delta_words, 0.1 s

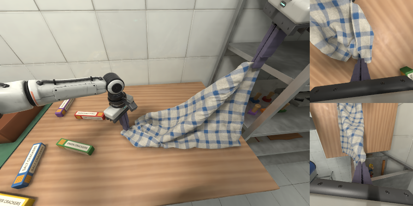R 321 154 350, 18 96 22, 10 -24 97, 2. L -144 482 339, 0 100 0, -48 0 -88, 2. Base. Head -6 43. Camera 498, 0 68 73, 100 0 0

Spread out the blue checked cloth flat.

R right 2 up 14 near 9 tipaway 0 close 2 L left 3 up 22 near 14 ccw 4 close 2 B500500500
